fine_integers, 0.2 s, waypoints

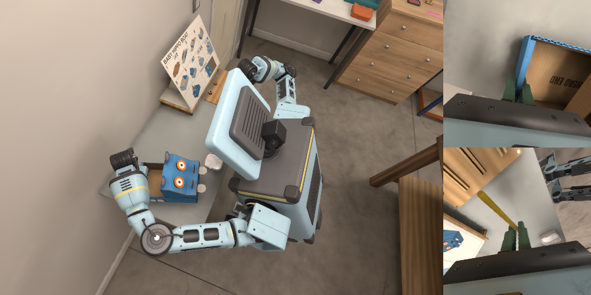R 356 -298 995, 11 29 -95, -94 35 -1, 7. L 584 218 905, -10 -4 -99, -94 -33 11, 9. Base. Camera 227 457 1881, 8 -49 -87, -93 -36 12
35562,-29800,99542,-16358,23505,2578,652,58365,21807,90504,24872,-17666,-966,875,0,0,0

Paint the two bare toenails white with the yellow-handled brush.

34638,-18246,100103,-21118,21511,1684,0,58299,21827,90612,24797,-17591,-1085,0,31,37,0
